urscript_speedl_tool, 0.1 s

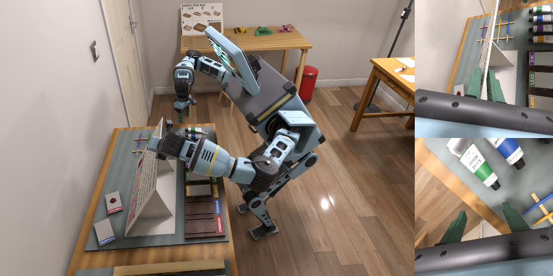R -142 891 1294, 0 100 0, -45 0 -89, 68. L -203 715 821, -40 64 65, 87 49 6, 13. Base. Camera 972, -1 63 78, 100 1 0

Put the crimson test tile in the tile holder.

speedl(in_tool([0.000, 0.000, 0.000, 0.00, 0.00, 0.00]), a=5) # right
rq_move(98) # right
speedl(in_tool([0.000, 0.000, 0.000, 0.00, 0.00, 0.00]), a=5) # left
rq_move(233) # left
set_base([0.000, 0.000, 0.00])
